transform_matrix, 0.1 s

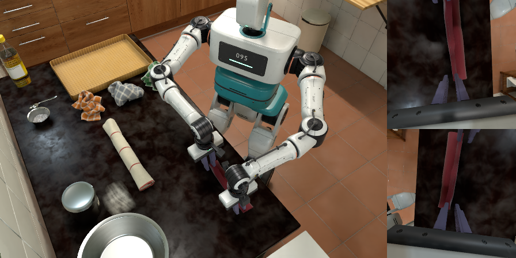R 466 48 806, -15 8 -99, 88 -45 -17, 20. L 564 230 786, -15 8 -99, -88 45 17, 20. Base. Camera 1124 366 1897, -55 -33 -77, -51 86 0
right matrix: 0.455 0.878 -0.146 0.466 0.890 -0.448 0.080 0.048 0.005 -0.166 -0.986 0.806; gripper: 0.020
left matrix: -0.458 -0.877 -0.147 0.564 -0.889 0.451 0.079 0.230 -0.003 0.167 -0.986 0.786; gripper: 0.020
base: 0.000 0.000 0.000

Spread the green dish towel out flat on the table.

right matrix: 0.455 0.883 -0.113 0.472 0.890 -0.451 0.059 0.045 0.001 -0.127 -0.992 0.804
left matrix: -0.458 -0.882 -0.114 0.570 -0.889 0.454 0.059 0.228 0.000 0.128 -0.992 0.786
base: 0.000 0.000 0.001
